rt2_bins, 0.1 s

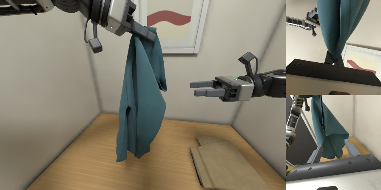R 470 -120 435, 11 98 -14, 99 -11 1, 71. L 464 44 592, 50 -79 -35, 85 53 0, 7. Base. Head 9 23. Camera 132 14 544, 91 14 -39, 15 -99 0

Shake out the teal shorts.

0 129 128 129 131 128 125 90 130 129 128 128 128 136 239 128 128 128 128 128
